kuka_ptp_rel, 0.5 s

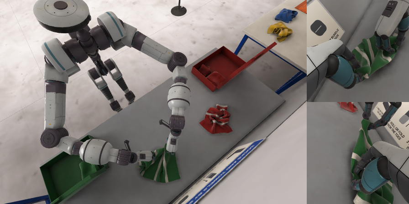R joints 82 39 -76 84 78 -45 -14, 794 -99 845, 2 2 -100, 59 81 3, 19, tips 22 37 153, 30 77 155, 6 77 155. L joints 86 33 -71 81 69 -55 0, 848 70 928, 0 1 -100, -72 69 1, 0, tips 22 -50 152, 30 -73 153, 6 -69 154. Torso joints 500. Base. Camera 942 -53 1988, -38 20 -90, 58 81 -7

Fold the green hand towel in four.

R: PTP_REL {A1 0.15, A2 -0.75, A3 0.03, A4 -0.69, A5 -0.13, A6 -0.14, A7 0.06}
R: GRIP(3.2)
R: SET_thumb({thumb_x -0.5, thumb_y 7.2, thumb_z -0.4})
R: SET_index({index_x 0.0, index_y -2.7, index_z -0.5})
R: SET_middle({middle_x 0.0, middle_y -6.7, middle_z 0.1})
L: GRIP(0.0)
